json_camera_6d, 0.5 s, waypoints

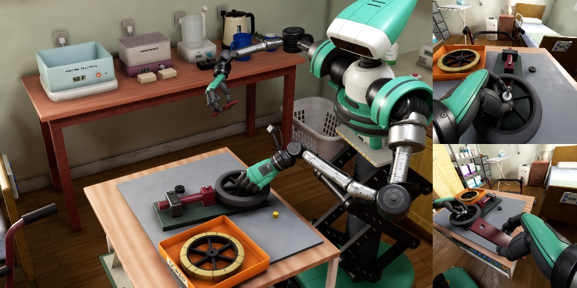R 29 -141 1944, 38 92 -7, -81 30 -50, 31, tips 15 23 124, 24 68 125, 6 69 125, -10 43 56, -22 42 51. L 90 126 1690, -42 43 80, 74 -34 58, 17, tips 15 -24 124, 15 -69 125, 7 -43 71, -10 -41 61, -21 -39 56. Base. Camera 1053, -2 -86 -50
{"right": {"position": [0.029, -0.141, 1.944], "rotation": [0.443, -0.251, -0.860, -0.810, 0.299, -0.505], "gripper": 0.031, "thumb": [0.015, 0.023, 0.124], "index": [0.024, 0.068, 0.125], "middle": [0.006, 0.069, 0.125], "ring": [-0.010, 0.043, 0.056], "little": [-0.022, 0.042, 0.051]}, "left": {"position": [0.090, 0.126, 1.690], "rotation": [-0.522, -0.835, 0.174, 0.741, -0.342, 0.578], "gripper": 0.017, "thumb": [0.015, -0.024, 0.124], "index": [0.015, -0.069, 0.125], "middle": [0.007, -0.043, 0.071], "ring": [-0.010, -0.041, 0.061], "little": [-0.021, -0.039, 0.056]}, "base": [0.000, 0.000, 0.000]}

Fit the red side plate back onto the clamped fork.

{"right": {"position": [0.029, -0.135, 1.935], "rotation": [0.476, -0.245, -0.845, -0.789, 0.307, -0.533], "gripper": 0.016, "thumb": [0.018, 0.046, 0.118], "index": [0.022, 0.055, 0.121], "middle": [0.006, 0.059, 0.121], "ring": [-0.011, 0.042, 0.056], "little": [-0.021, 0.041, 0.052]}, "left": {"position": [0.095, 0.122, 1.681], "rotation": [-0.522, -0.835, 0.174, 0.741, -0.342, 0.578], "gripper": 0.018, "thumb": [0.016, -0.024, 0.124], "index": [0.016, -0.071, 0.125], "middle": [0.007, -0.044, 0.074], "ring": [-0.010, -0.039, 0.065], "little": [-0.021, -0.039, 0.060]}, "base": [0.000, 0.000, 0.000]}
